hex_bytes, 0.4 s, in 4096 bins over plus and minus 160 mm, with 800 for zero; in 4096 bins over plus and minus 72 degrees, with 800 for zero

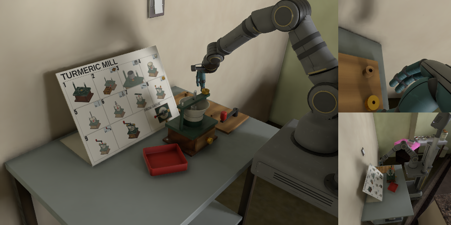R 162 560 1197, 0 100 0, -14 0 99, 40, tips 13 13 104, 18 66 105, 3 66 105. Base. Camera 640, 2 50 86, 100 -5 0

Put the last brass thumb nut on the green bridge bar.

7F181E81D8008007ED80B800800800800800800800800800800800800
